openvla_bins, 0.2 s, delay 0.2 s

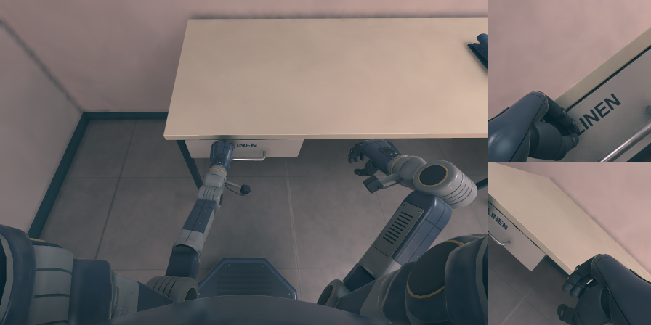R 311 7 628, -3 34 94, -18 -93 33, 18, tips 15 30 124, 21 63 125, 4 63 125, -13 64 122, -28 65 109. L -49 -52 853, 12 -25 96, -12 96 27, 0, tips 15 -43 124, 22 -53 126, 5 -48 124, -12 -50 121, -28 -53 109. Base. Head 0 60. Camera 1451, 0 -50 -87

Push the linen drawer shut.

128 128 128 128 128 128 198 128 115 128 128 142 128 128 140 128 128 142 128 127 142 126 128 136 120 128 128 128 198 128 153 127 128 105 126 128 104 127 129 102 126 131 110 125 128 128 128 128 128
